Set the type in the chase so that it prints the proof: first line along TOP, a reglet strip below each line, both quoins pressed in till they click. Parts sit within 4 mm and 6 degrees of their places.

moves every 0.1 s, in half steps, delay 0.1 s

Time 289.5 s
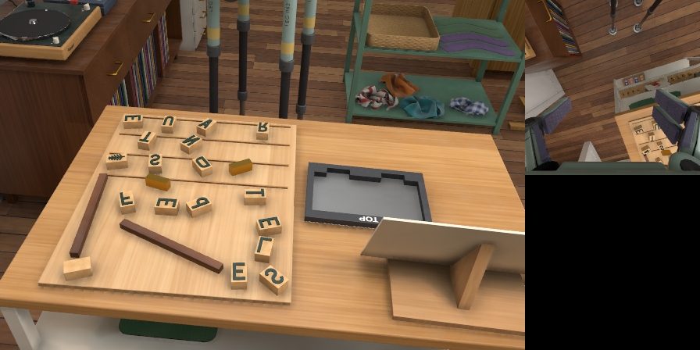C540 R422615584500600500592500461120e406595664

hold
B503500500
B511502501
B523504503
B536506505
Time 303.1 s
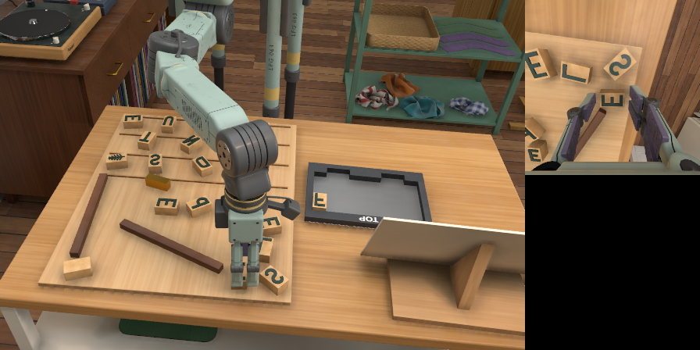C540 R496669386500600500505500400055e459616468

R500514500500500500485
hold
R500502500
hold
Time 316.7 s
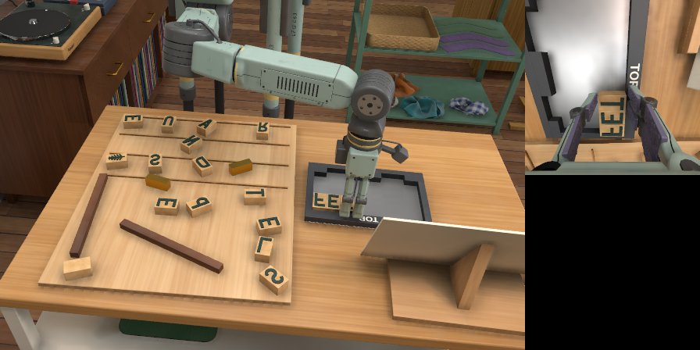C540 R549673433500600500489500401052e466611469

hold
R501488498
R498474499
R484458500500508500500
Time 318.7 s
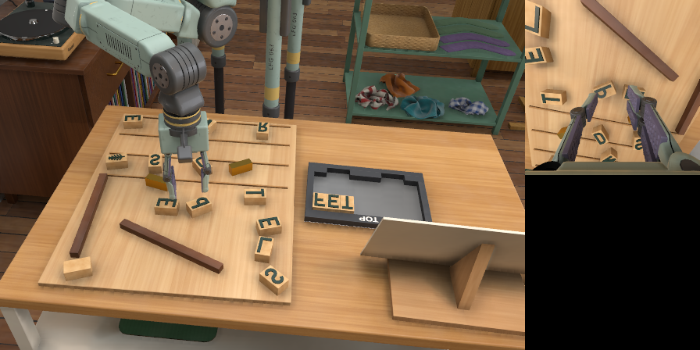C540 R465660427500600500400501490049e409601496

R451504496499522502500
R476510498499510502500
R493518499502504501500
R500518500
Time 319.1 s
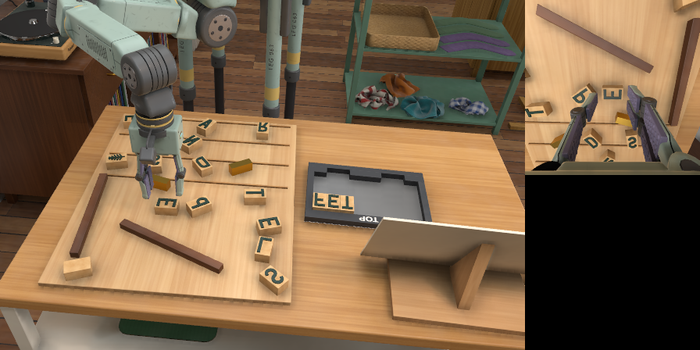C540 R456662427500600500400500505049e404605500

R501512498
R500506500
hold
hold
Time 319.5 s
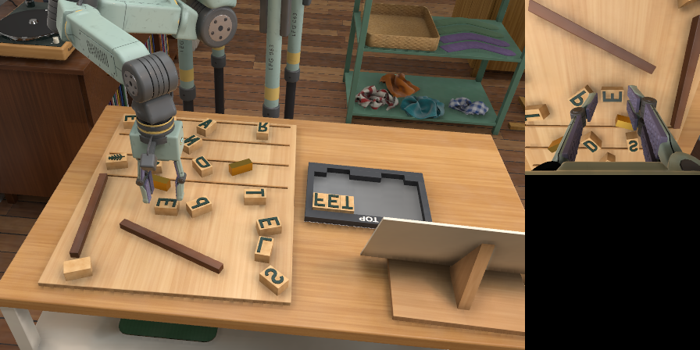C540 R456664427500600501400500505049e404606500

hold
R502512501
R502526501
R500532500
R498530499
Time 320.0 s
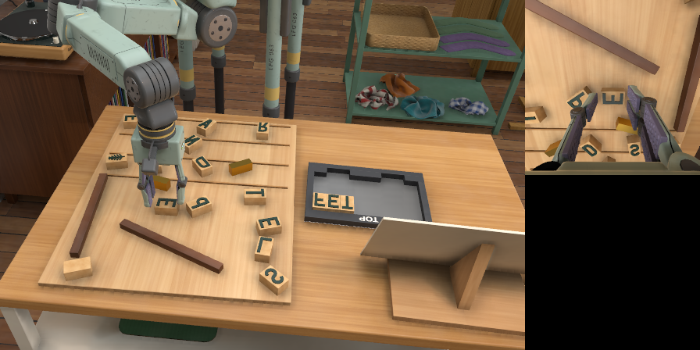C540 R457667427500600501400500505049e403608499

R500522500
R502514501498500499491
R500506500
hold
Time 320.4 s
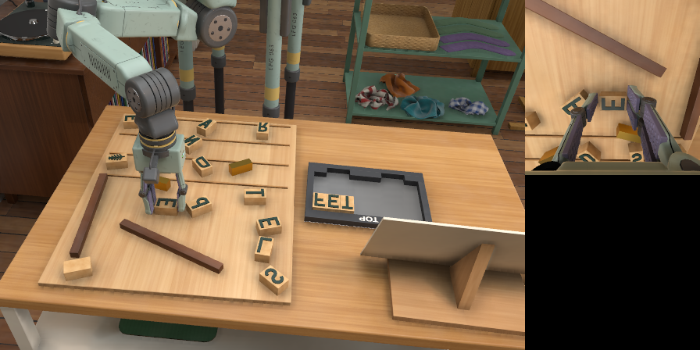C540 R457672427500600500400500505046e403610499

hold
hold
R500500500500500500493
R500498500500500500504
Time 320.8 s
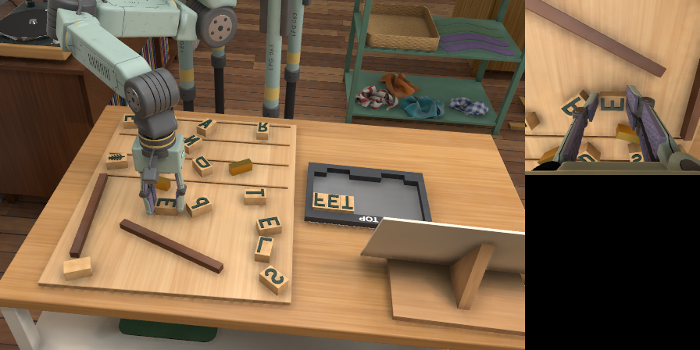C540 R456672427500600500400500505044e402610499

R500482500
R503462500
R517452501500492500500
R539456504502484501500
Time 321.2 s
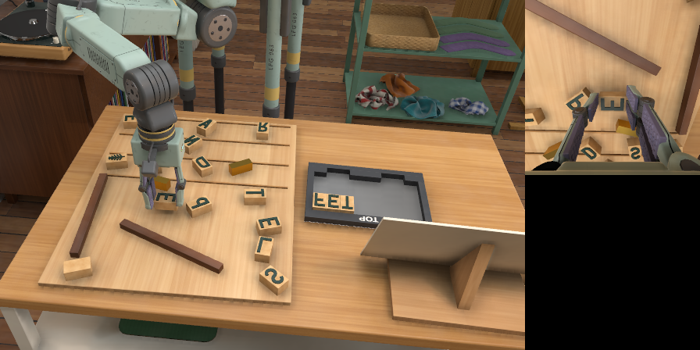C540 R456668427500600500400500505044e403608500

R570470503502470501500
R598482504500460500500
R619490507500450500500
R629492508500444500500
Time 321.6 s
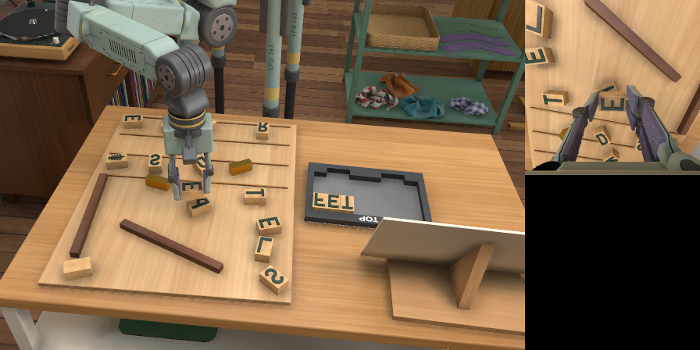C540 R473661428500600500402500481044e409605494

R633494506498444499500
R634494507500444497500
R634496507501444498500
R633500509500444500500
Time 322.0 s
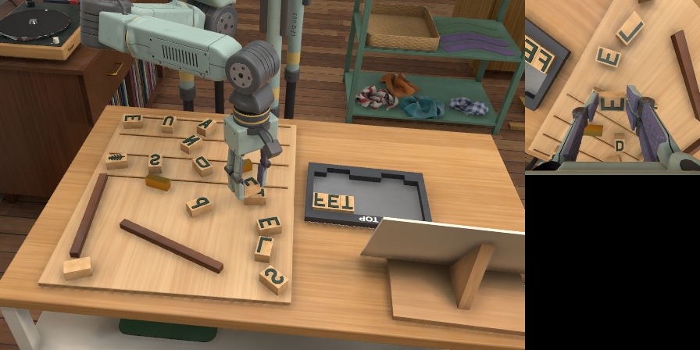C540 R501659429500600500418500443044e425605482

R631504508498444499500
R633504509498444499500
R633506506498444499500
R631510508498444499500
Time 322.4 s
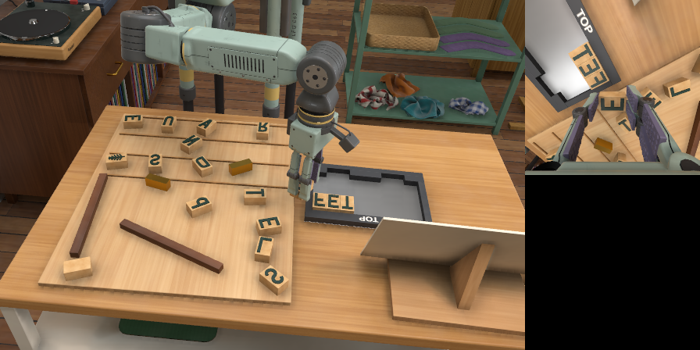C540 R529660431499600501447500415044e446607473

R624510507500448497500
R611510507498452499500
R580508504498466499500
R553510502498478499500
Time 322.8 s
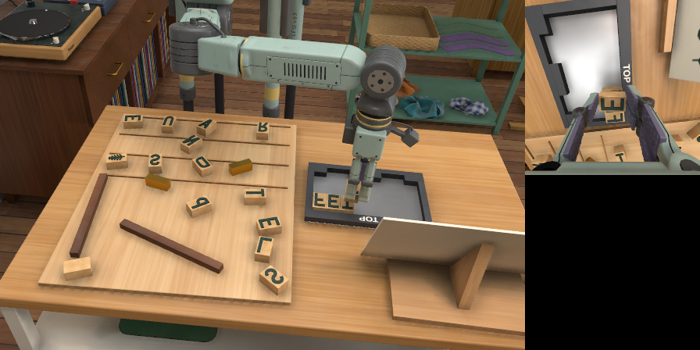C540 R554662433499600500482500402044e469611469

R525514498498490499500
R507520498
R500516500
R497512500
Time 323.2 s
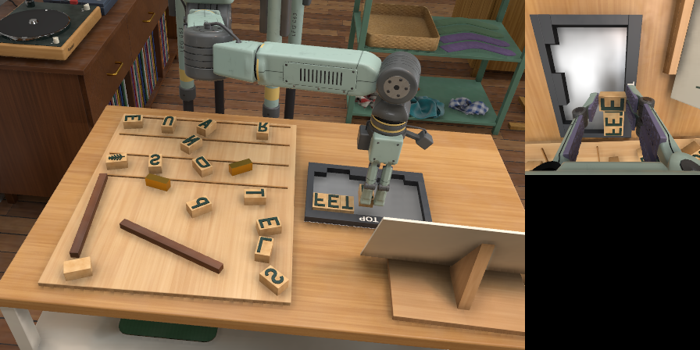C540 R559665433500600500488500401044e476613469

hold
R500502500
hold
hold
R501514498
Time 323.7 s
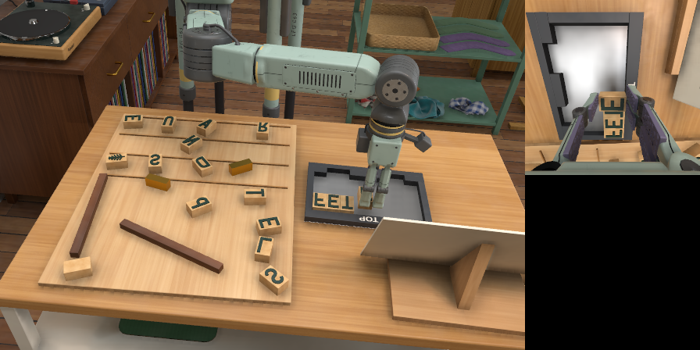C540 R558666433500600500488500401044e476613468

R500528497
R497532497
R491526498
R490516500
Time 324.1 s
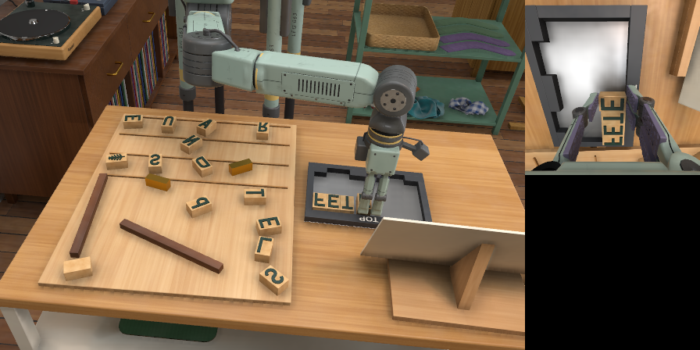C540 R558671433500600500488500401044e475615468

R491510498
hold
hold
hold
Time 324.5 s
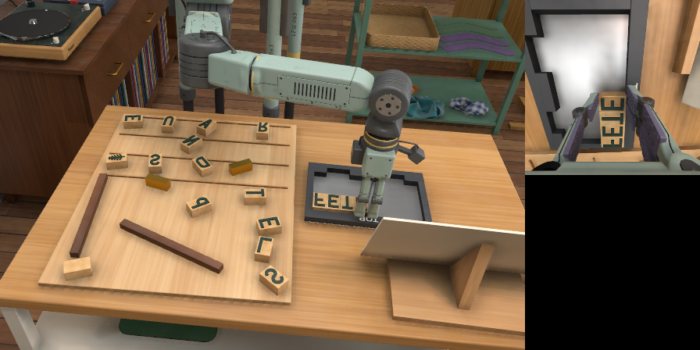C540 R557673433500600500488500401044e474616468

R497502500500498500510
R497502500500498500507
hold
hold
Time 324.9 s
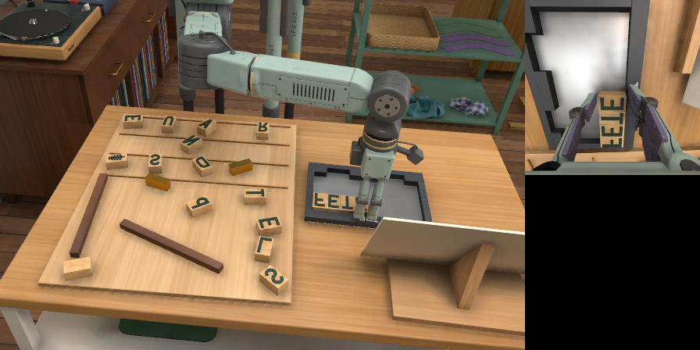C540 R556673433500600500489500401052e473617467

R503494500
R501482498
R491466498500504500503
R475454492500508500500
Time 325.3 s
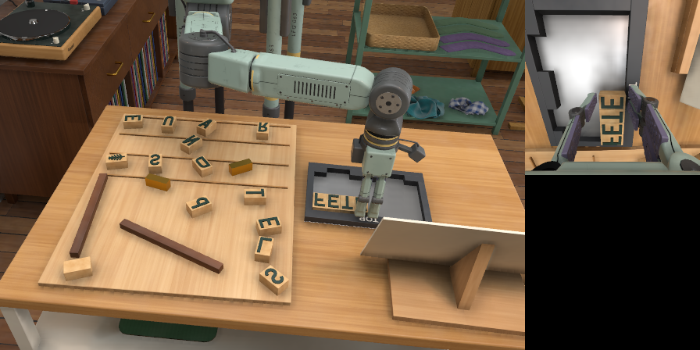C540 R557671432500600500489500401052e474616468

R450458482500512500500
R422474472500518500500
R399488465500526500500
R383494460502530501500
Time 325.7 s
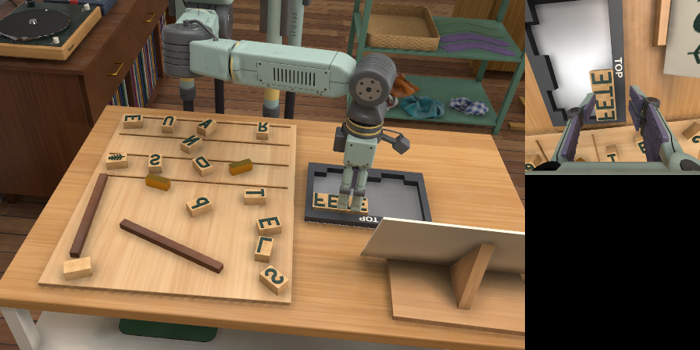C540 R544664428500600500478500402055e466612469

R378494459502530501500
R377492457500530500500
R378494459500530500500
R375494456502532501500
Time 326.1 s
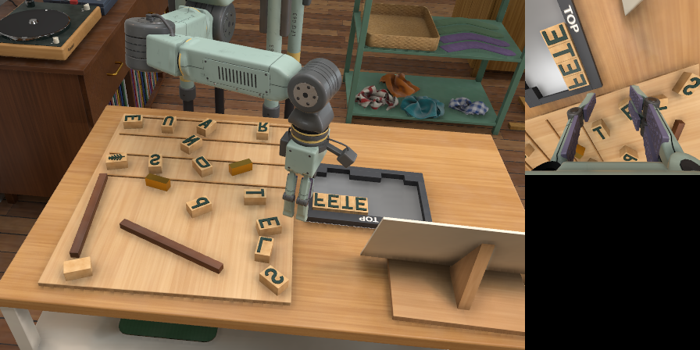C540 R519662419500600500457500410055e448610471

R377496457502532501500
R377498457499530502500
R377498457499530502500
R380498457500530500500
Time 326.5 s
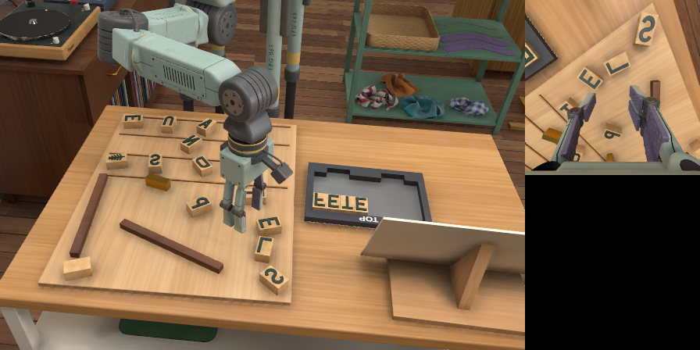C540 R493661410500600500438500421055e434610476

R378498459500532500500
R375498456499532502500
R377496457499532502500
R378496459500530500500
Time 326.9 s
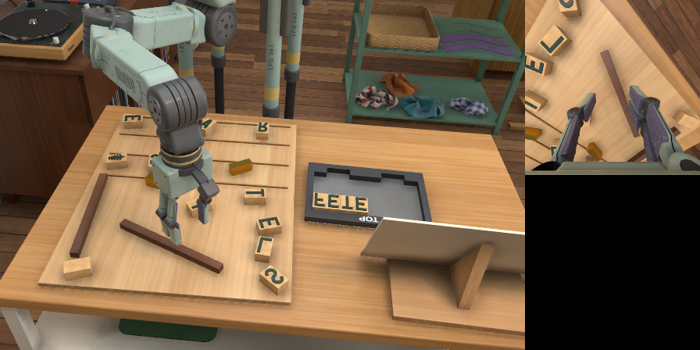C540 R467661401500600500422500438055e426611480

R380498457500530500500
R375500456500530503500
R381500459500530503500
R391500462499528502500
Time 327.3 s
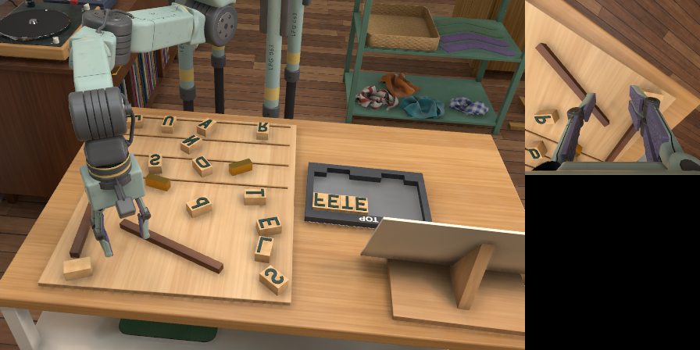C540 R442660392500600501410501456055e425612480

R412500468499522502500
R437500476499516502500
R466504485497508503500
R488514493
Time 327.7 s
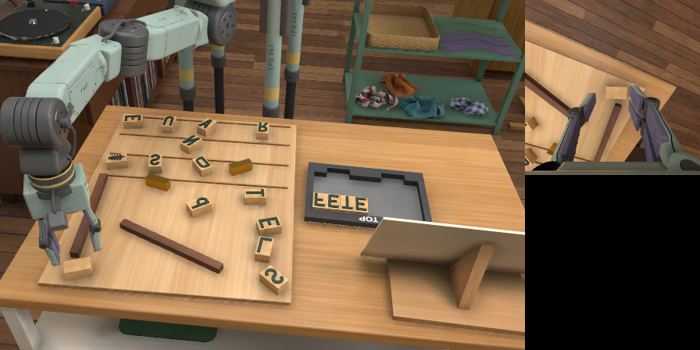C540 R425660387501600501404501471055e434615475

R498518496499500502500
R501516498
R501510498
hold
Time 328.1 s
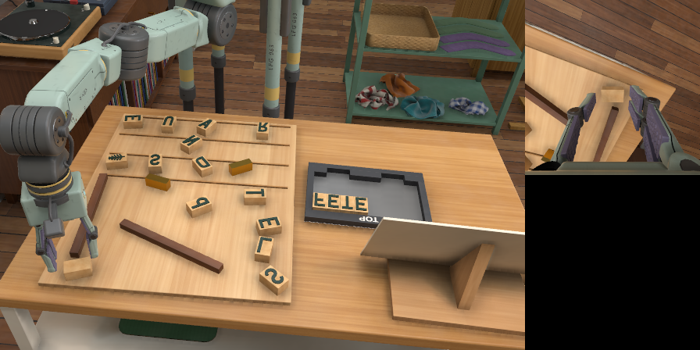C540 R424664386500600500404500471054e433616475

hold
hold
R500512500
R500526500
R499534502
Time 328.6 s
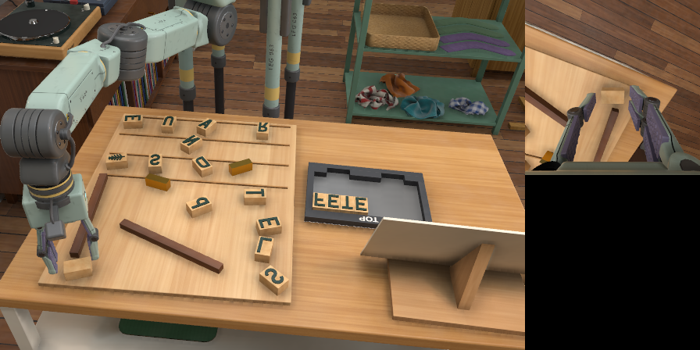C540 R424665386500600500404500471054e433617475

R500532500
R500522500
R500514500500500500485
hold
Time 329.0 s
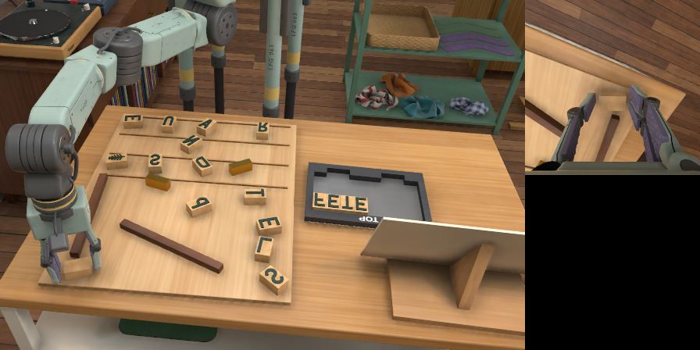C540 R424671386500600500404500471054e430620476

hold
hold
hold
hold
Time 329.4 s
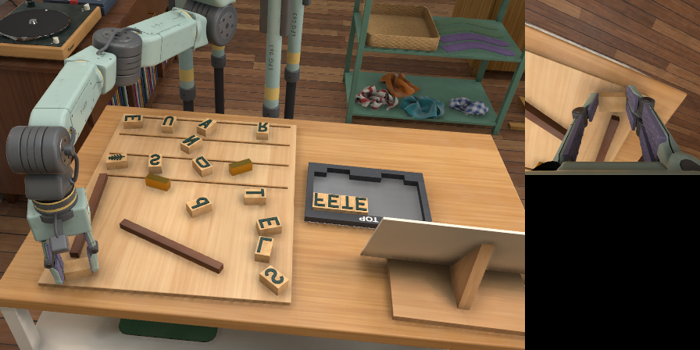C540 R424672386500600500404500471045e430620476

R500496500500500500493
R500480500500500500504
R504462501
R516454506500496500500
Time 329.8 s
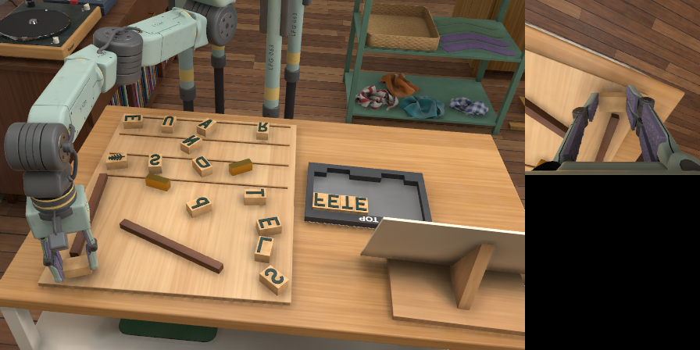C540 R424669386500600500404500471044e430619476

R535456511500490500500
R561470520502484501500
R588484529500480500500
R607494534501476498500
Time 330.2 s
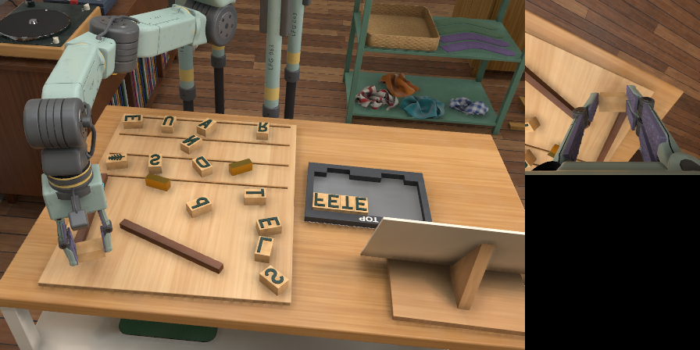C540 R433661389499600500407499463044e428614478

R617492537501472498500
R619492539501472498500
R623494540501472498500
R621496538501472498500
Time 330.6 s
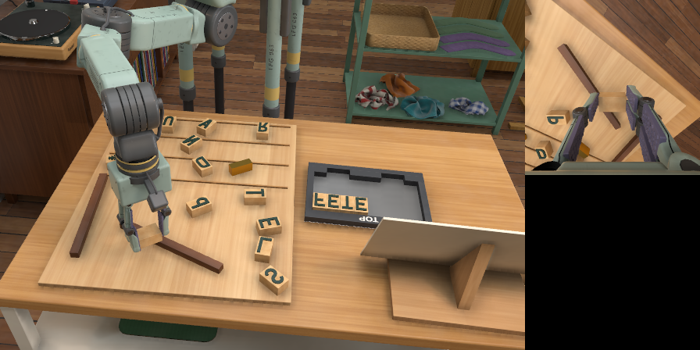C540 R457660397499600499416499446044e425611481

R620496537501472498500
R620496537501472498500
R621496538501472498500
R621498538501472498500
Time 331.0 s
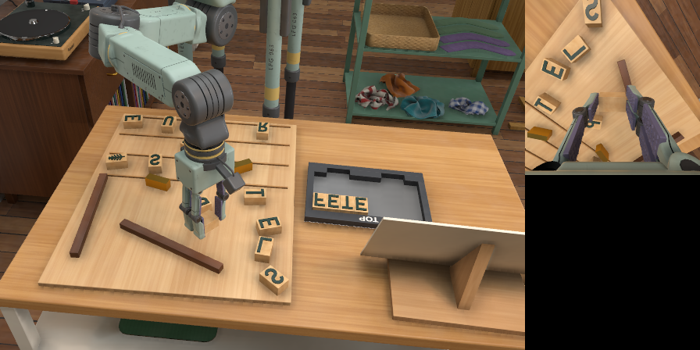C540 R482659405499600500429499430044e429609479

R621500538501472498500
R621502538500472500500
R619502539500472500500
R619504539501472498500
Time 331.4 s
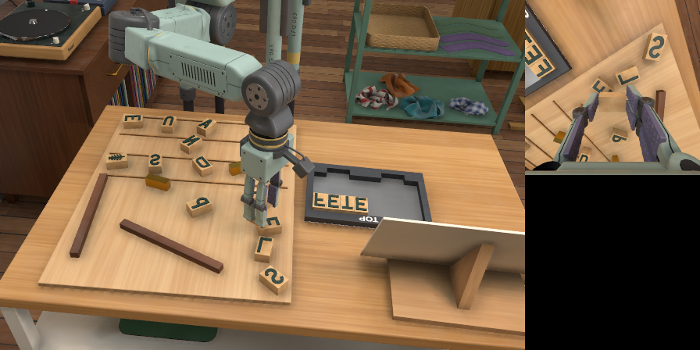C540 R508659413499600500444500417044e440609474

R619504539501472498500
R619506539500472500500
R621506538498472499500
R618508536498472499500
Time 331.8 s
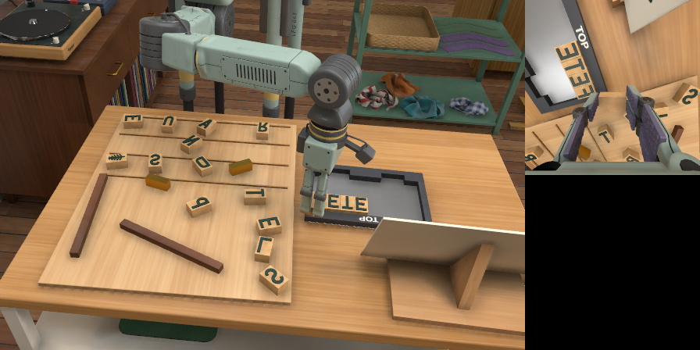C540 R533660422499600500463500407044e455609470

R616508536498472499500
R611508538500474500500
R600506533500476500500
R575506523500482497500
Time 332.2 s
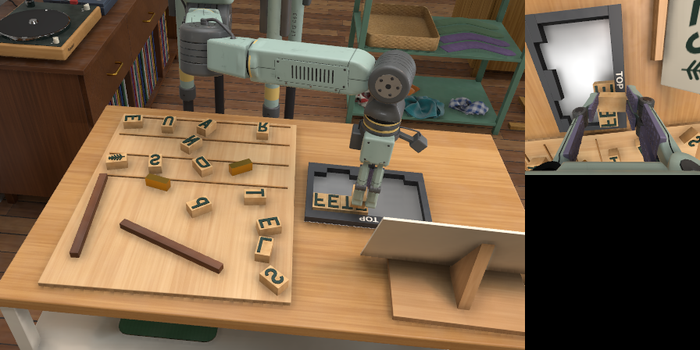C540 R556662429499600500481500402044e474611469

R550508515500488497500
R523514506
R506518502
R500516500500500500500
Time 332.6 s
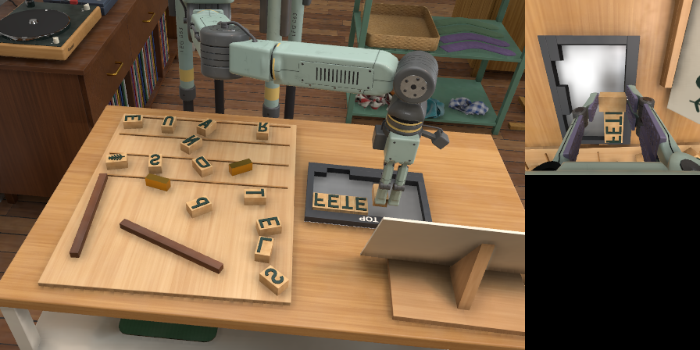C540 R566664432500600500488500401044e484612470

R498510499
R500506500
hold
hold
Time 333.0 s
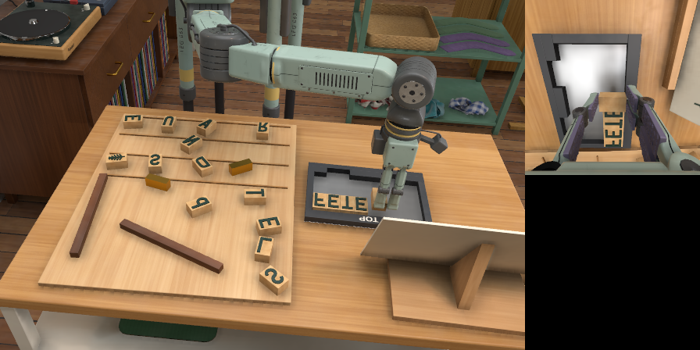C540 R565666432500600500488500401044e484614469

hold
R500514500
R501528498
R497532497
R494524498
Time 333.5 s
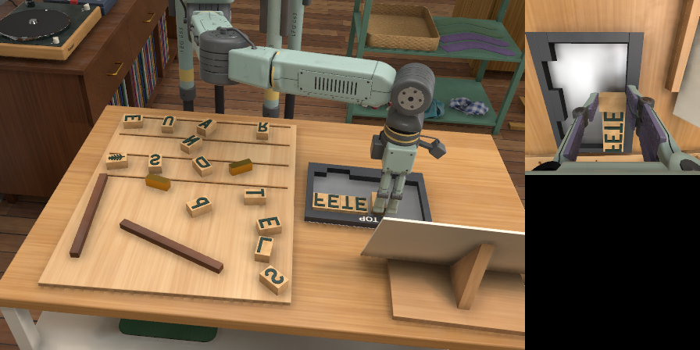C540 R566670432500600500488500401044e483615469

R490516497
R491510498
hold
R497502500
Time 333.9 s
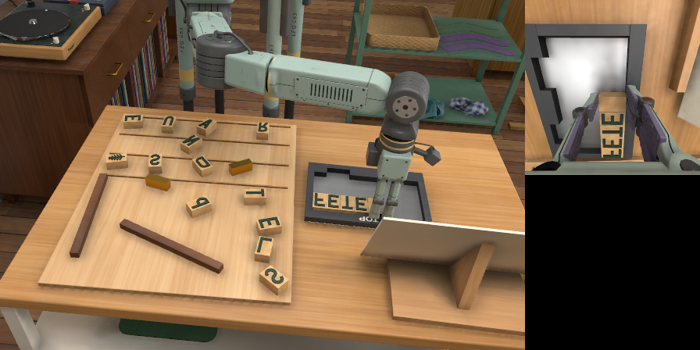C540 R564673432500600500489500401044e482617468

hold
hold
R498502499500500500510
R498502499500500500507
hold
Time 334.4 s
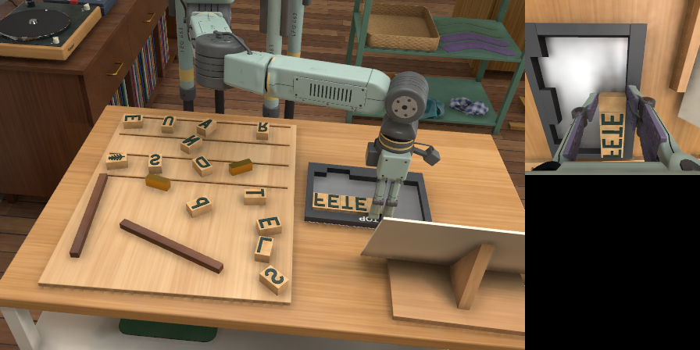C540 R564673432500600500489500401049e481617468

hold
R502492501
R502480501
R492466504500506500504
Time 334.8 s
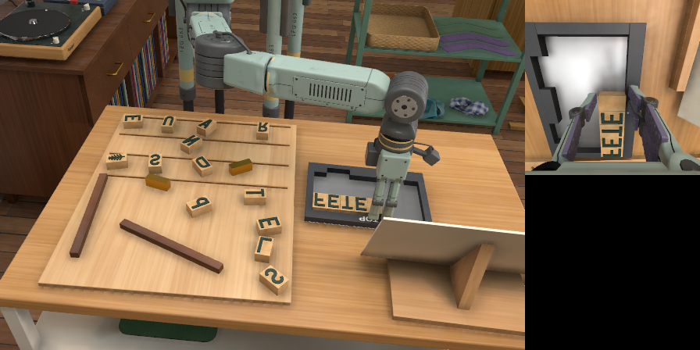C540 R564672432500600500489500401051e481617468

R476456506499518502500
R449458515500538500500e449476499
R423472524500558500500e413480501
R399484531500574500500
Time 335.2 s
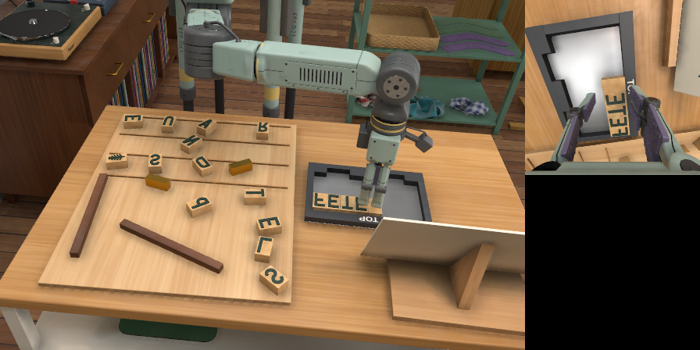C540 R557664434500600500470500405055e476612469

R383490535502586501500
R377492538503592500500
R377494538503592500500
R377494538502592501500
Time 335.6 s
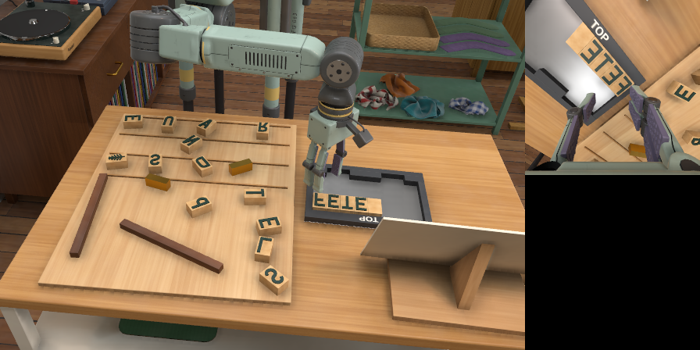C540 R533662441500600499420500440055e451607472

R374498539502594501500e384486552
R372498539502594501500e383504556
R373496540503594500500e390500567
R377494538503592500500e398496576
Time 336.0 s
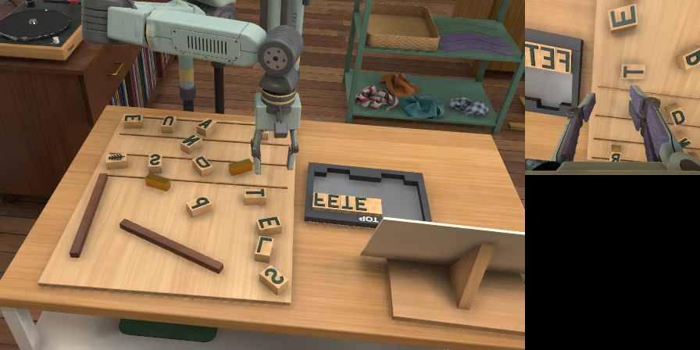C540 R507661449500600499400500502055e426604483

R374494539502594501500e401508582
R378496537502590501500e409512585
R385498535502584501500
R409500528502568501500
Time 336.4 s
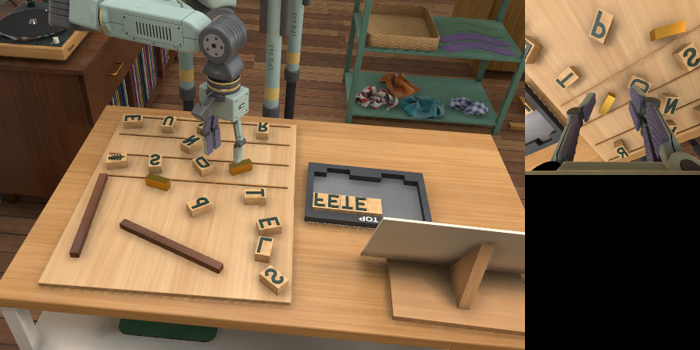C540 R481660457500600499422501562055e405604500

R437500520503548500500
R461506512503530500500
R483514504502514501500
R496520502
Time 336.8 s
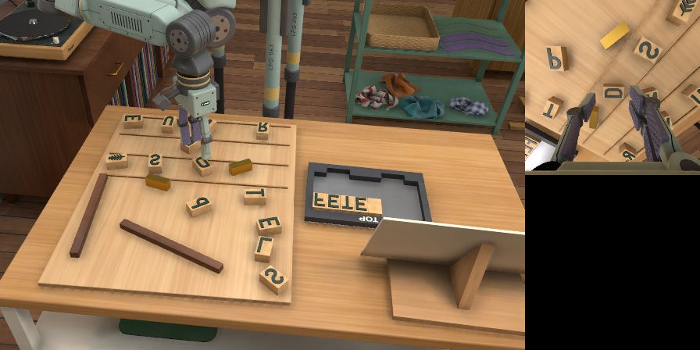C540 R469661461501600500445500583055e396603513

R500516500
R498508499
hold
hold
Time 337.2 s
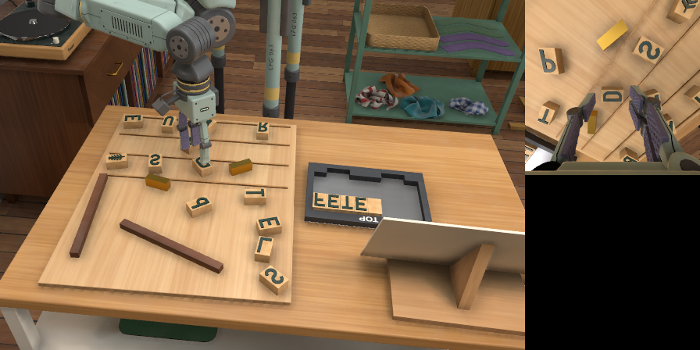C540 R469664460500600500445500584055e395603513

hold
R500514500
R500528500
R500534500
R500530500
